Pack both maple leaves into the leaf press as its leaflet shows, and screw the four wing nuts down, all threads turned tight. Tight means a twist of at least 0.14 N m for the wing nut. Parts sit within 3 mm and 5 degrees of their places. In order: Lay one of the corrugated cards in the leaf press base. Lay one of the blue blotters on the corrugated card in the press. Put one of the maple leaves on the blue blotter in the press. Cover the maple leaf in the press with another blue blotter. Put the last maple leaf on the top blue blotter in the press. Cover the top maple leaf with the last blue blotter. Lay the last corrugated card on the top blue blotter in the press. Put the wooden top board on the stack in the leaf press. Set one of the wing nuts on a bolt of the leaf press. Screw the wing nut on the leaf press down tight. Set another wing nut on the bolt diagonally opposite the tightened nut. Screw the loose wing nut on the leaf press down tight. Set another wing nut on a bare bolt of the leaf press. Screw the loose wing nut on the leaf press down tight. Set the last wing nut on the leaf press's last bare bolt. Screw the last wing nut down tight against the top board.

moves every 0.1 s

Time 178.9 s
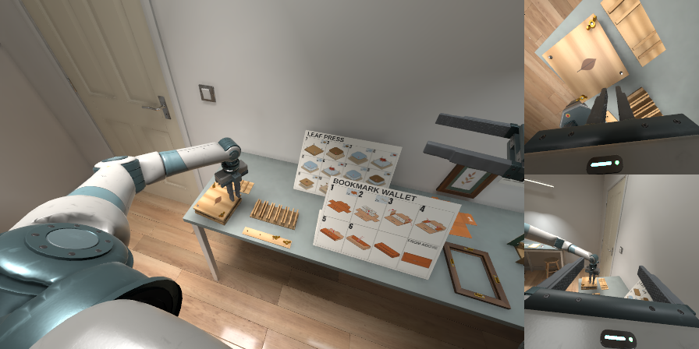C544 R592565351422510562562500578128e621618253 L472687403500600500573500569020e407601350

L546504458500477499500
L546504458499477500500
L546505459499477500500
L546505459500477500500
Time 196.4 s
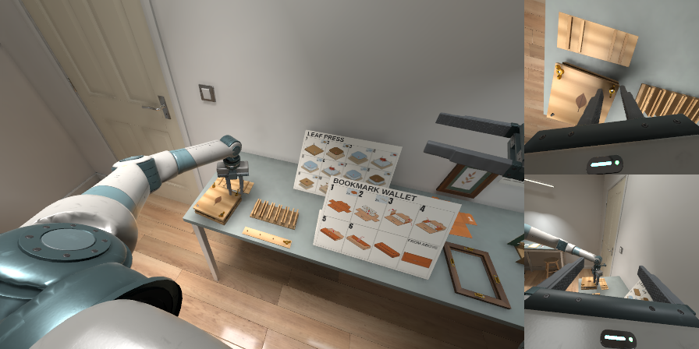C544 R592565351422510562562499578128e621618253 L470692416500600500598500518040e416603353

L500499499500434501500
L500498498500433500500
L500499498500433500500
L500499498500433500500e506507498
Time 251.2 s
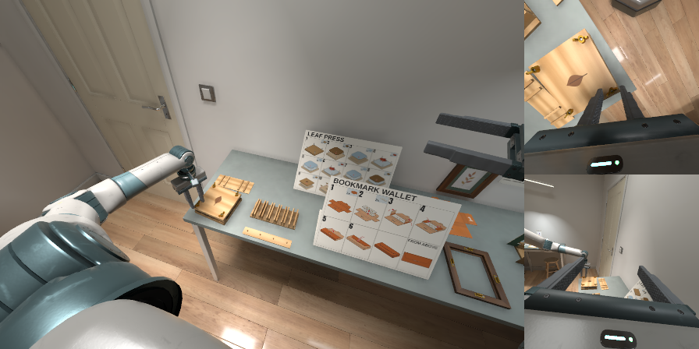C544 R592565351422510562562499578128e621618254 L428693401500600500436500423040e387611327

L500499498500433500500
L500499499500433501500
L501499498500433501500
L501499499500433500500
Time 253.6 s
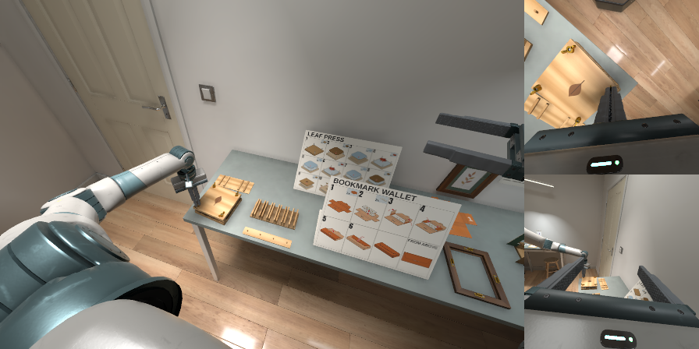C544 R592565351422510562562499578128e621618254 L428693401500600500413500450002e386608329

L500498499500568500500
L501498499500568500500
L501499499500567500500
L501499499500567500500
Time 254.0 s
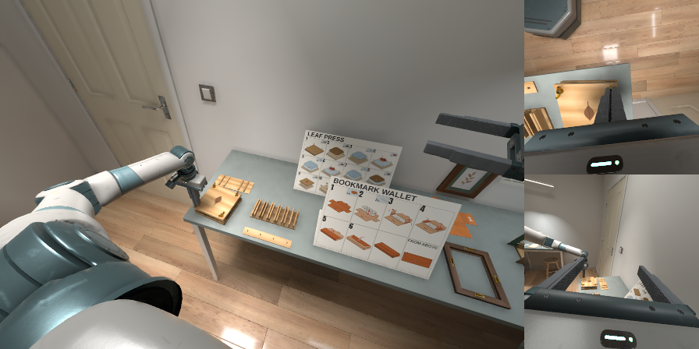C544 R592565351422510562562499578128e621618254 L428693401500600500409500541002e384604331

L501499499500567499500
L501499499500567499500
L501499499500567500500
L501499499501567500500
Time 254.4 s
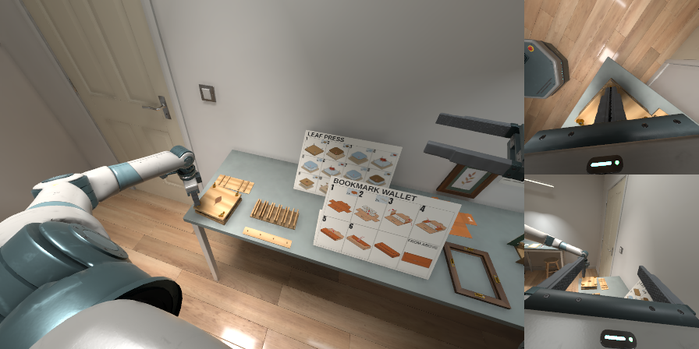C544 R592565351422510562562499578128e621618254 L428693401500600499458501591002e383600333

L501499499501567499500
L501499498501567499500
L501499498500567500500
L501499498500568500500
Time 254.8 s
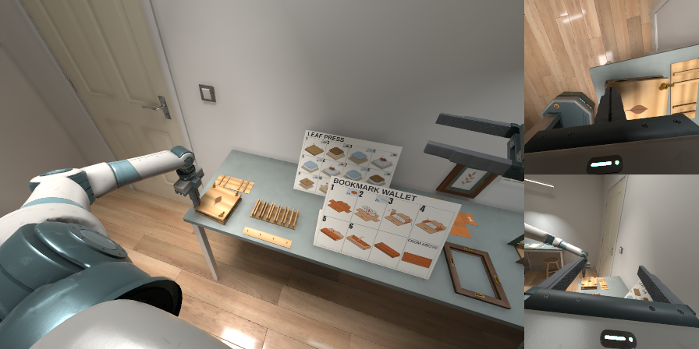C544 R592565351422510562562499578128e621618254 L428693401500600500548500588002e383597334

L501499498500568499500
L501499498500567499500
L501499498500567500500
L501499498500567500500
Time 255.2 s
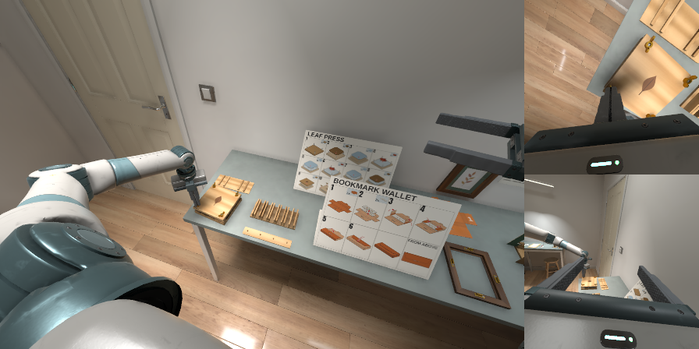C544 R592565351422510562562499578128e621618254 L428693401500600500597500524002e383594336

L501499498500563500500
L501499498500544499500
L501499498500523499500
hold
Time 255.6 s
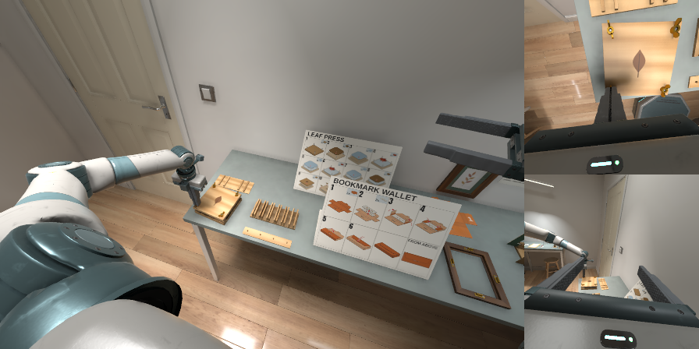C544 R592565351422510562562499578128e621618253 L428693401500600500594500467002e382593336

hold
L501499498500501500500
L501499498500501500538
hold
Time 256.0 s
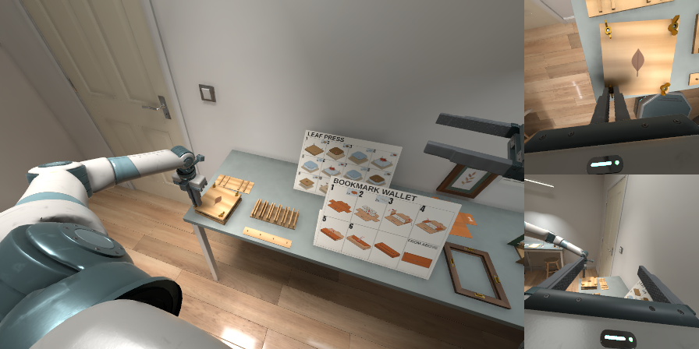C544 R592565351422510562562499578128e621618253 L428693401500600500594500465026e382593336

hold
L499498499
L499495499
L499483498
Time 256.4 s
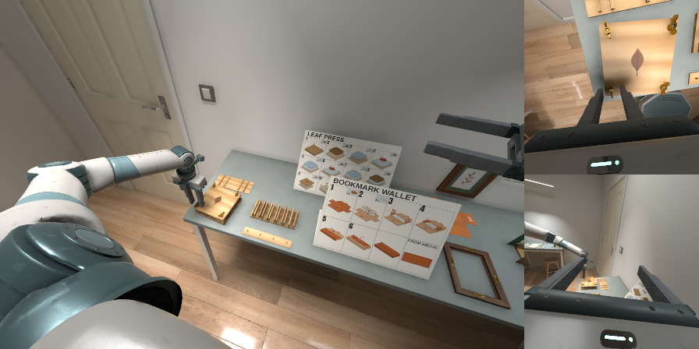C544 R592565351422510562562500578128e621618254 L428693401500600500594500465040e382593336

L499468496500498500500
L498458491500491500500
L496454486500484500500
L493457479500479500500
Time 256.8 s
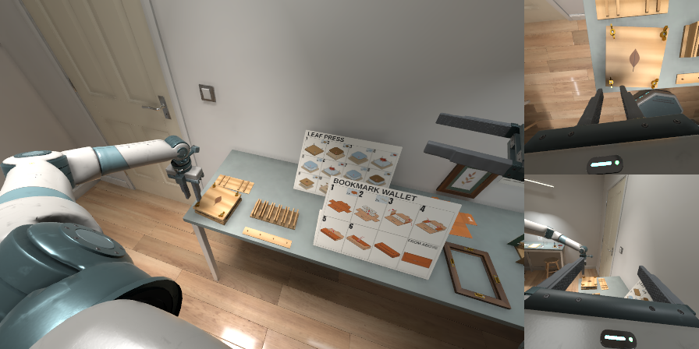C544 R592565351422510562562499578128e621618253 L427679398500600500597500477040e377584335

L491461473500477500500
L489468467499477500500
L488473464499478500500
L488480463499480500500
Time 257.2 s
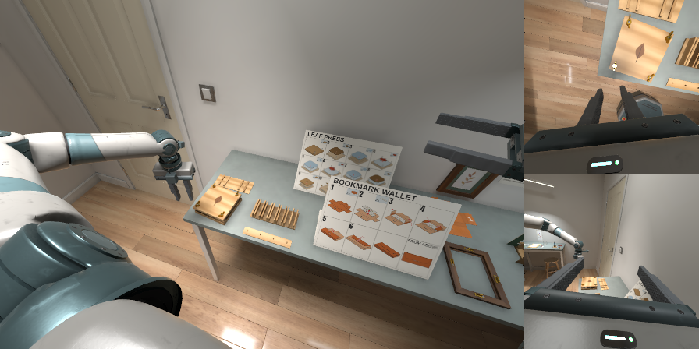C544 R592565351422510562562499578128e621618254 L423668387500600500600500505040e369569331

L490487466499484500500
L493493476499490500500
hold
hold
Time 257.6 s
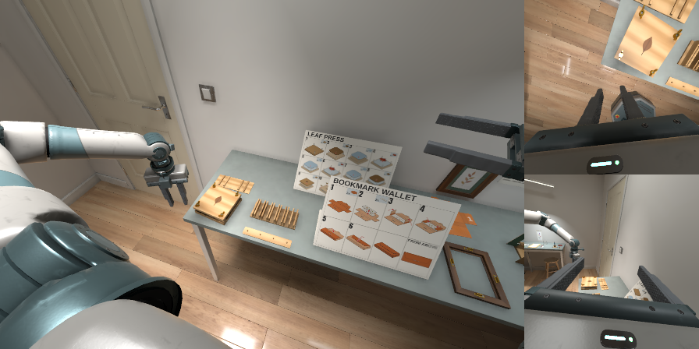C544 R592565351422510562562499578128e621618254 L421666380500600500599500516040e366558329

hold
hold
hold
hold
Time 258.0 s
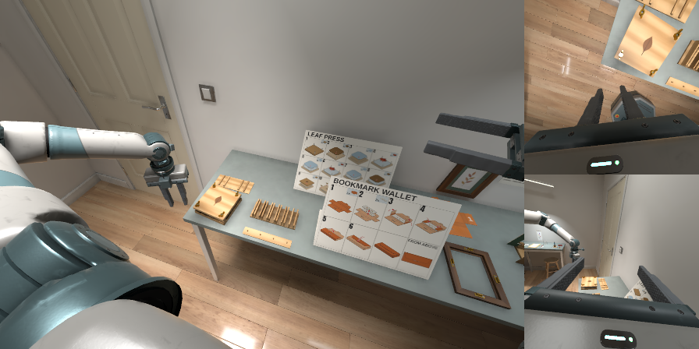C544 R592565351422510562562499578128e621618254 L421666380500600499599500516040e366558328

hold
hold
hold
hold
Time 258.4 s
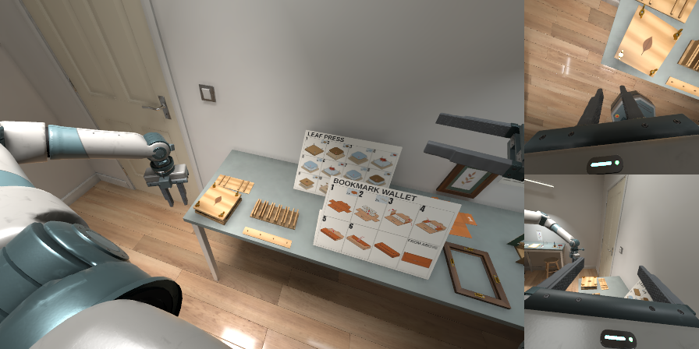C544 R592565351422510562562499578128e621618254 L421666380500600499599500516040e366558328

done
